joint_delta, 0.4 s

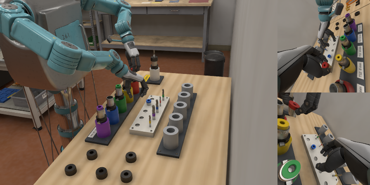R joints 74 22 -109 104 29 -55 75, 417 -6 119, 0 0 -100, 85 53 -1, 36, tips 15 21 125, 24 72 125, 7 72 125. L joints 54 60 -82 132 37 -54 40, 350 151 179, 1 0 -100, -75 66 -1, 19, tips 15 -31 124, 23 -64 125, 7 -65 125. Torso joints 477. Base. Camera 805 -1008 702, -31 83 -47, 95 32 -6

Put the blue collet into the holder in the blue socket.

R436339511260496537511500t500501500i500500500m500500500 L492625490535555593404485t501492497i499505498m500504498 B500500500
